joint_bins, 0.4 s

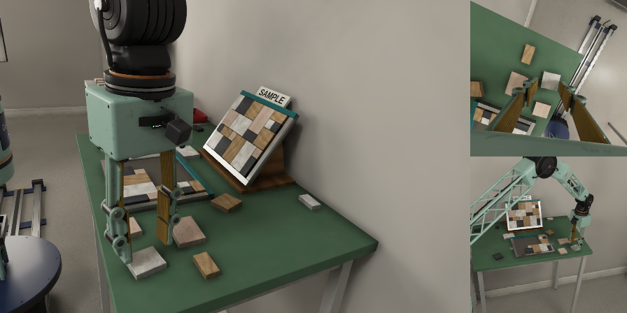R joints 66 54 78 1 48 8, 408 -846 51, 0 2 -100, -96 -27 0, 60. Torso joints 164. Base. Camera 309 -1283 384, 46 80 -38, 88 -47 8

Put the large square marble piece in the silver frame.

128 129 125 127 130 142 87 128 128 128 128
